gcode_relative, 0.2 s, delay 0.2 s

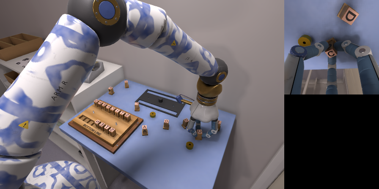R 557 -185 33, 0 0 -100, 85 -53 0, 15, tips 0 -16 147, 12 7 145, -15 10 147. Base. Camera 131 -263 510, 64 49 -60, 57 -82 -6

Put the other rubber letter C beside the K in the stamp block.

G91 G1 X0.3 Y0.7 Z4.5 A0.0 B0.0 C0.0 S1.0
